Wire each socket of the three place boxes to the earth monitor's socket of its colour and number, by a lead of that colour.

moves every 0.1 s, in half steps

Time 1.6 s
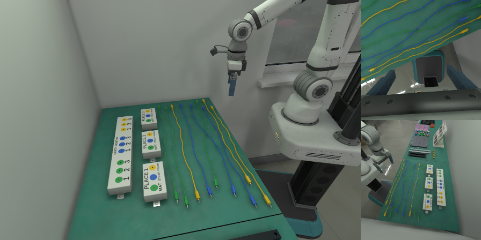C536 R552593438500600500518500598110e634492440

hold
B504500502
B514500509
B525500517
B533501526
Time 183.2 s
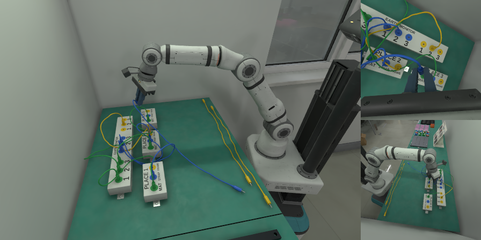C536 R449606432463593506444472578012e561570437

R429524447475522518500
R434536450475522518500
R441550454477520519500
R453564466477520519500
R467576475475522518500
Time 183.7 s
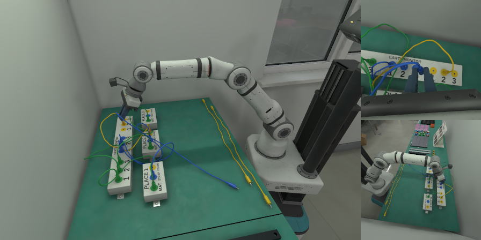C536 R432617420448585495465484592012e554576434

R484572490475522518500
R498560500477520519500
R503542505482516514500
R503526503487510509500
hold
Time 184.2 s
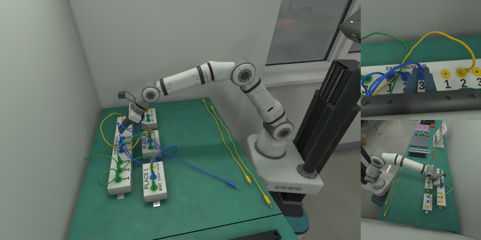C536 R430632418435575489482499598012e558572435

R502502500498502501500
R502500500
hold
hold
R500506500
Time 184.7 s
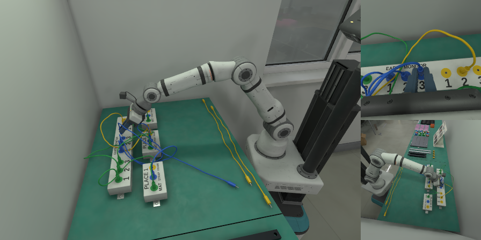C536 R430632419434575489483500598012e559572435

R500514500
R502520500
R502524500
R502526500
R500532500
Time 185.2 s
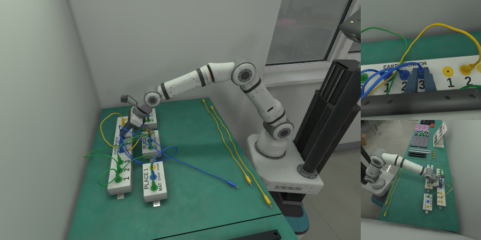C536 R430637418434574488482500598012e558573435

R502532500
R502532500
R500532500
R500522500
R500514502
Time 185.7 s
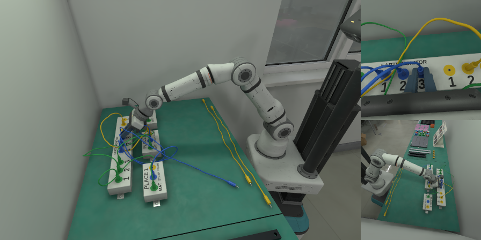C536 R430639418433573488483499598012e558573435

R500506502
R500500502
R500496502501500496500
hold
R500494500
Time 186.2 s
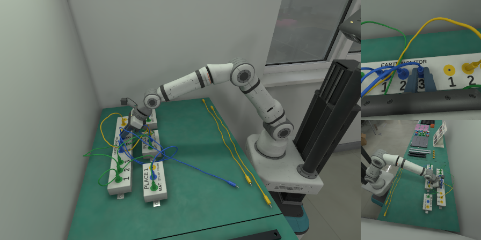C536 R430639418435575489482500598012e557573435

hold
hold
R500498500
hold
R500498500500500500500
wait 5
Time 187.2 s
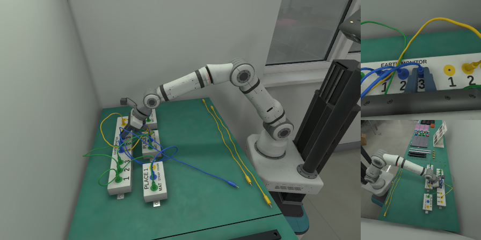C536 R430639418435576489482500598012e557573435

R500500500500500502510
R500500500500500502508
R502500500500500500500
hold
R502498500
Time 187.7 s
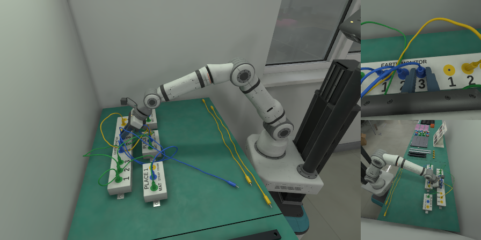C536 R430639418435575489482500598020e557573435

R510486502
R524466504
R542438506499502496500
R552420507497504489500
R557410504495508480500
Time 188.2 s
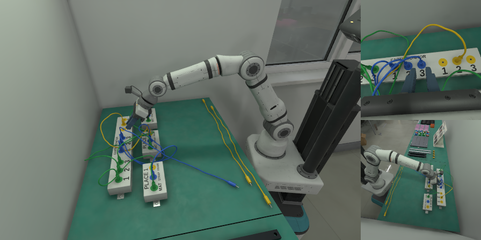C536 R440625420439579489485502599020e565567436

R560410499495512472500
R565416489493512469500
R571428479493512469500
R583452463493512469500
R591476449493512469500
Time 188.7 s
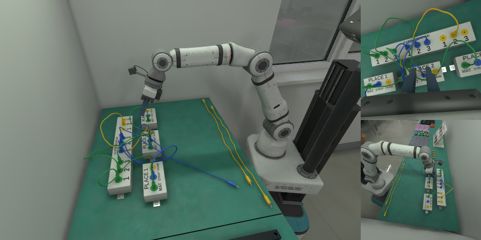C536 R460606414461592489498511599020e572563435

R593494443494510467500
R591504442494510467500
R591508440493512469500
R594510439493512469500
R594512439493512469500
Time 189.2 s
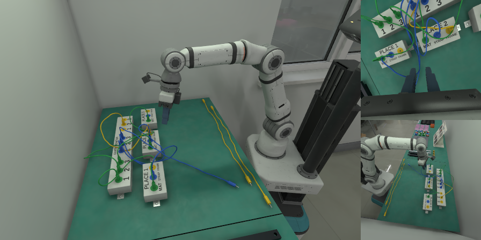C536 R485608398487598486513515598020e580559432

R591514440492512467500
R591514440492512467500
R589518440493512469500
R591520440493512469500
R591520442491510469500
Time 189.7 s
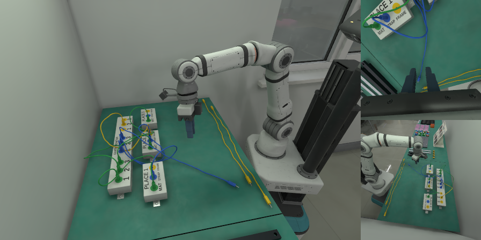C536 R510612382513597480528516595020e587557429

R588524444491510469500
R589528442493512469500
R586534443494512467500
R583540447493512469500
R576552451493512469500
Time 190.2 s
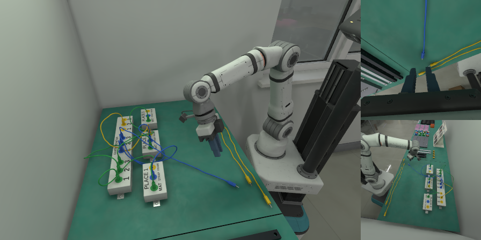C536 R533621367537588471542512590020e592556427

R568564457491512469500
R552580466491512469500
R539588477493512469500
R522580487493512469500
R508564494492512473500
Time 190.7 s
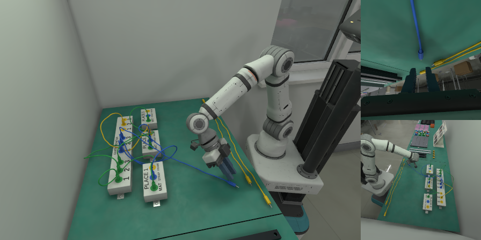C536 R544642360556572460554504584020e585559423

R502542499495510480500
R500524500497506487500
R500510500500502494500
hold
R500500500500500500500
hold
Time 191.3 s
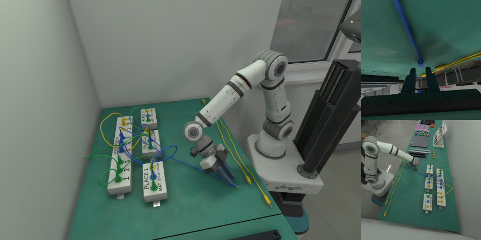C536 R544647360561567457558501582020e579562421

hold
R501508502
R501516502
R501516502500502500500
R502512500
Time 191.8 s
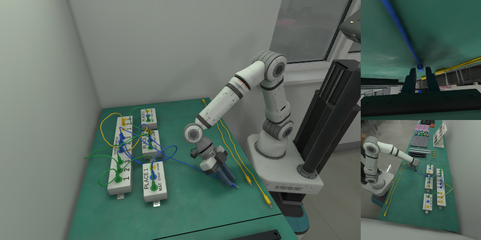C536 R544650360560566456558501581020e578562421

R500508500
R500506500
hold
hold
R500500500500500500480
hold
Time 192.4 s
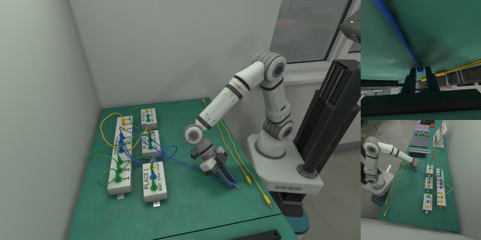C536 R544651360560567456558501581020e578562421

hold
hold
hold
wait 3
R498484501
R495466505500500502500
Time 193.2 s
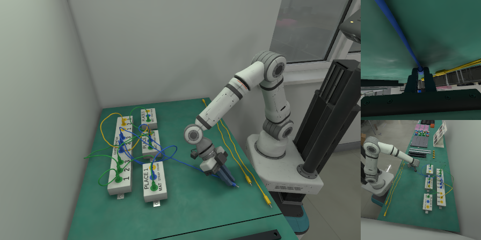C536 R544650360560566456558500581012e578562421

R483436516500498506500
R472414528502496509500
R461408540504492517500
R453414548504490524500
R447422555506488526500
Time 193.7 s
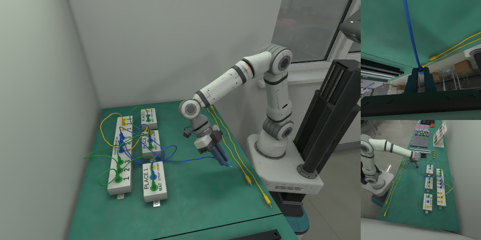C536 R536629369553575461554506584012e585558427

R444432560508488527500
R438442565508488527500
R435448568505488528500
R435456570505488528500
R434462572507490529500
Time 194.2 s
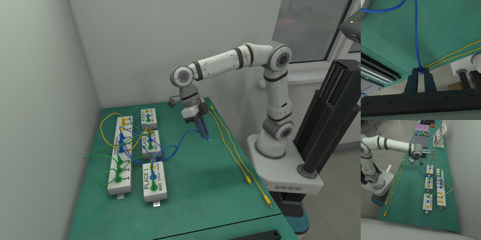C536 R519613387535589470541514590012e586557432

R432470574507490529500
R432474576507488529500
R432478576507488529500
R432482576507490529500
R433488576508490527500
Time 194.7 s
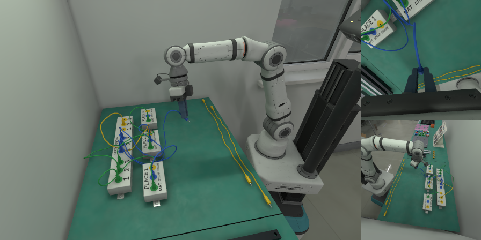C536 R500606408513597479528517594012e583557436

R433490576508488527500
R433492576507488529500
R433496576507490529500
R433500576507490529500
R433504576505488528500
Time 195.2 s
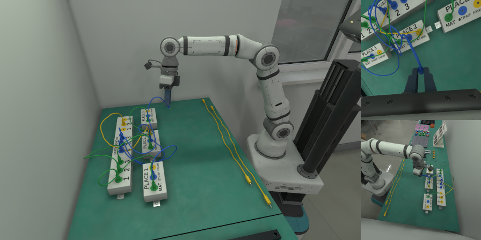C536 R482604429490598485514516598012e580559441

R435506579507488529500
R435510577507490529500
R436516575507490529500
R436524575507490529500
R441534572505490528500
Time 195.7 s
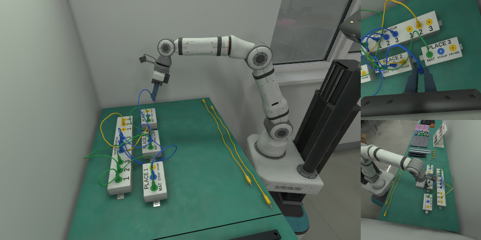C536 R464608450466593489499512599012e576561447

R446546567505490530500
R455564557507490531500
R466580543507490529500
R483578525505488528500
R498566510506490526500
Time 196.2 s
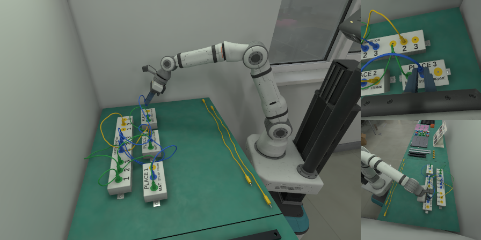C536 R453625464443582488486504599012e576561452

R506546501505494520500
R504530499505496514500
hold
R502504499500498502500
hold
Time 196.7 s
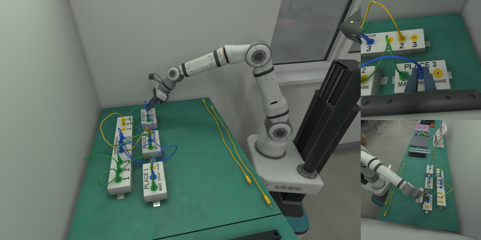C536 R454632464435575489482499598012e578560452

hold
R500500500
R500502500
R498510500
R499518498
R500524498
